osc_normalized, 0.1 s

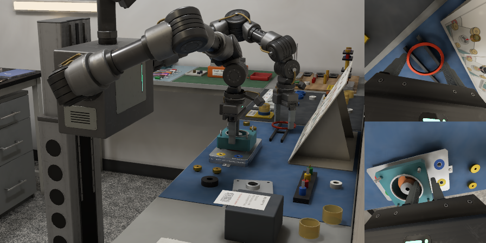R 483 15 65, 0 0 -100, 3 -100 0, 29. L 571 392 26, 0 0 -100, 66 -75 0, 90. Base. Camera 908 -1486 566, -36 89 -28, 93 37 0

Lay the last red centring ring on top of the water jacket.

[-0.003, 0.000, 0.009, 0.000, 0.000, 0.000, 0.37, -0.001, 0.001, 0.006, 0.000, 0.000, 0.000, -0.58, 0.000, 0.000, 0.000]
